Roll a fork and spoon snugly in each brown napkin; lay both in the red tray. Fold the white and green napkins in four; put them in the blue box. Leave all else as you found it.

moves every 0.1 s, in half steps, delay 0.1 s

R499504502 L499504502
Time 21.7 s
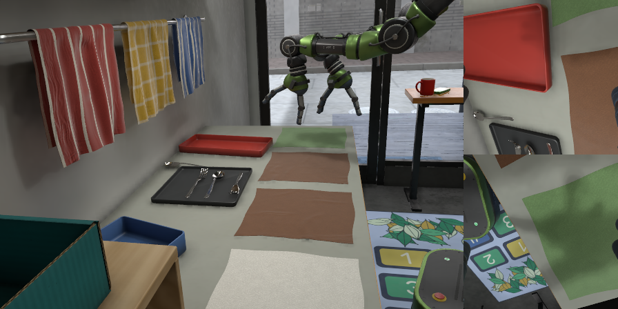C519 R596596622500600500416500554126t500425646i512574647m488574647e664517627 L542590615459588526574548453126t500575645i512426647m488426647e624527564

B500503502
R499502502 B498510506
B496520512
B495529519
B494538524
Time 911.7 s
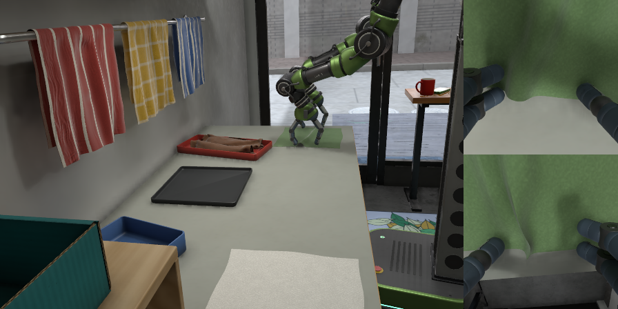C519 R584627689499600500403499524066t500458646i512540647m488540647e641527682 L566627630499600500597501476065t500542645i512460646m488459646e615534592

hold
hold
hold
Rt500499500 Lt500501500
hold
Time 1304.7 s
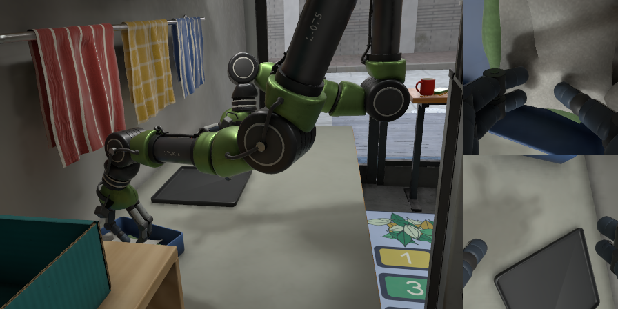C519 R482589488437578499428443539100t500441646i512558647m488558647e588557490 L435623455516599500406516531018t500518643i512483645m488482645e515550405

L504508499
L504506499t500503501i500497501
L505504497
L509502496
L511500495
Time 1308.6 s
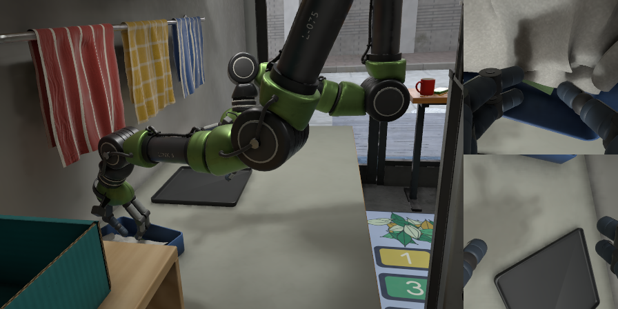C519 R482589488437578499428443539100t500441646i512558647m488558647e588557490 L432621462517598513407512535030t500524646i512477647m488477647e513549406

L500512502497502497500t500501500
L502514501497502497500
L502516501497502497500
L502516500497502497500
L500512500497502497500
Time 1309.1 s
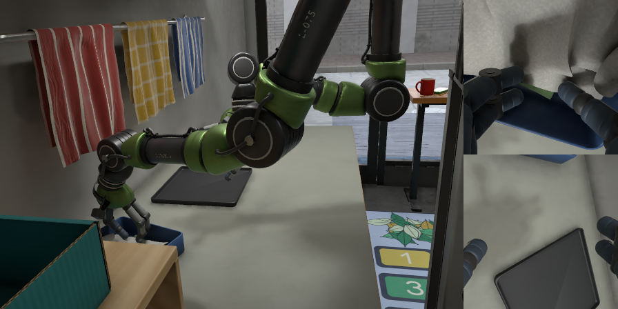C519 R482589488437578499428443539100t500441646i512558647m488558647e588557490 L432624463519597512408514535030t500525646i512477647m488477647e511548407

hold
L502502500t500502500i500498500m500498500
L506502499502500500500t500503500
L508502498502500501500t500505500i500496500m500496500
Lt500506500
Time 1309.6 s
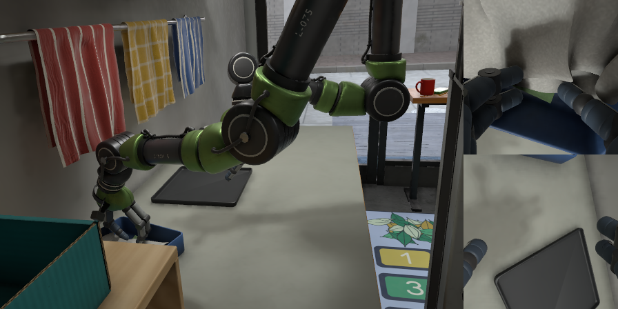C519 R482589488437578499428443539100t500441646i512558647m488558647e588557490 L432625463521597510408516536031t500525645i512476647m488476647e509548408

L507500496502500501500t500507501i500496500m500496500
L505500497502500501500t500507501
L505500497t500507501i500497500m500497500
L505502497500498502500t500506500
L508502498500498502500t500507500i500497500m500497500
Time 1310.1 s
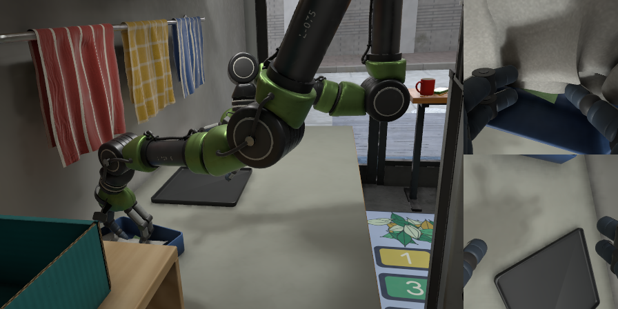C519 R482589488437578499428443539100t500441646i512558647m488558647e588557490 L433625463520597512408514536043t500532645i512471647m488471647e511549407

hold
L508500498502500501500t500506500i500496500m500496500
L505500497502500501500
L505500497t500505500i500496500m500496500
L505500497500500502500
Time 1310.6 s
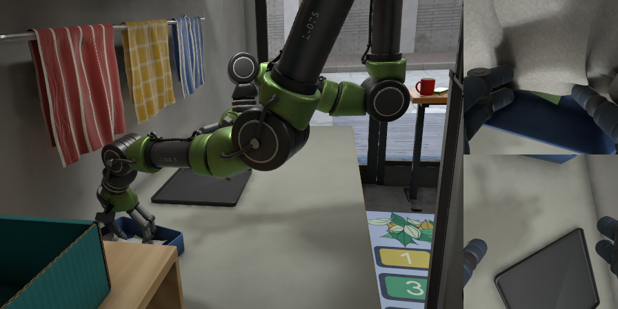C519 R482589488437578499428443539100t500441646i512558647m488558647e588557490 L434625462518597513407512536052t500537645i512468647m488468647e513550406

L506500499500500502500t500505501i500497500m500496500
L506500499
L506500499t500505501i500496500m500496500
L506500499502500501500t500503500i500497500
hold
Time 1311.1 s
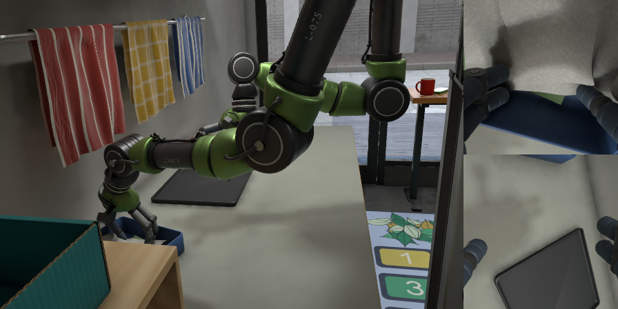C519 R482589488437578499428443539100t500441646i512558647m488558647e588557490 L435625462517598514407511536061t500542646i512464647m488463647e514550405

L504502499t500501500
Lt500498500i500502500m500502500
Lt500494499i500505499m500505499
Lt500490499i500508499m500508499
Lt500490499i500507499m500507499
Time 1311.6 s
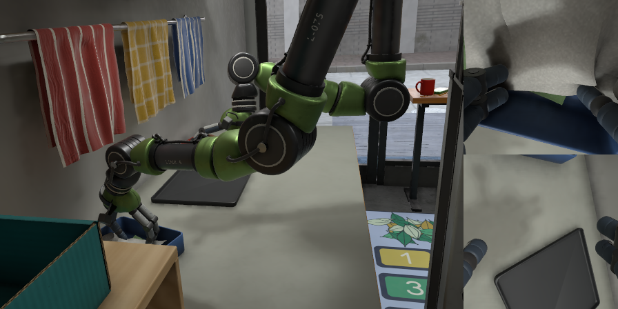C519 R482589488437578499428443539100t500441646i512558647m488558647e588557490 L435626462516598515407510536059t500541645i512464646m488464646e515551404

Lt500494500i500505500m500505500
Lt500497500i500504500m500504500
hold
hold
L502486500i500501501
L502474500m500501501
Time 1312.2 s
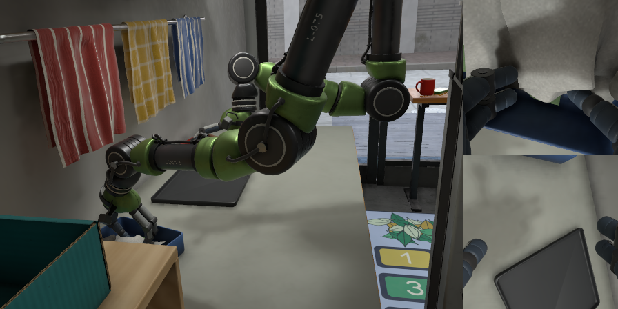C519 R482589488437578499428443539100t500441646i512558647m488558647e588557490 L435626462516598515407510536044t500533645i512472646m488471646e515551404

L502464500
L501462498498498500500t500504501i500493500m500493501
L501460494488498503500t500511501i500486500m500486500
L502462489478496503500t500503501i500494500m500494500
L501462485470496505500t500508500i500490500m500490500
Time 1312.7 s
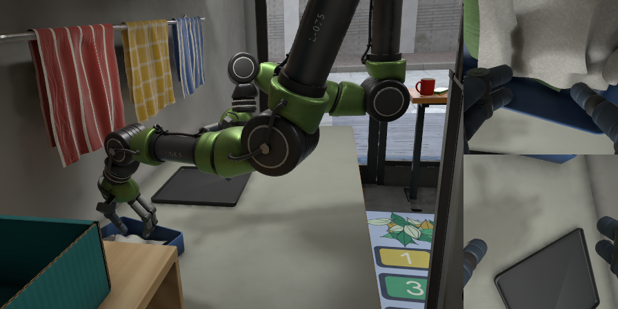C519 R482589487437578499428443539100t500441646i512558647m488558647e588557490 L435619461515598512407510535057t500539646i512464647m488464647e516551404

L501462485466494506500t500503500i500496500m500496500
L498462484465494506500t500512500i500488500m500488500
L498462484467496508500t500503500i500497500m500497500
L498466484471498507500t500510500i500490500m500490500
L500468484475500506500t500504500i500496500m500496500
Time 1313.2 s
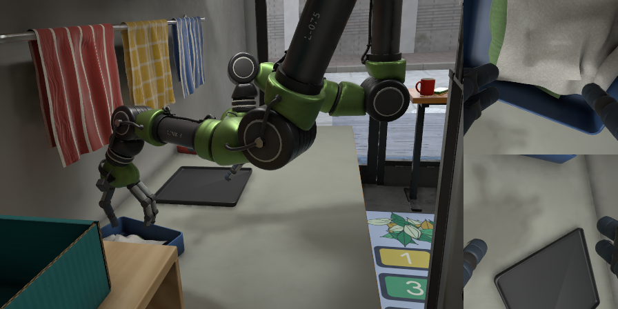C519 R482589488437578499428443539100t500441646i512558647m488558647e588557490 L434611458511599489405513529075t500547646i512455647m488455647e516550408

L500470482477502506500t500511500i500489500m500489500
L500472482479502505500t500504500i500495500m500496500
L500474482479502505500t500509500i500490500m500490500
L498474482479502507500t500505499i500495499m500495499
L498472482479504507500t500509499i500491499m500491499
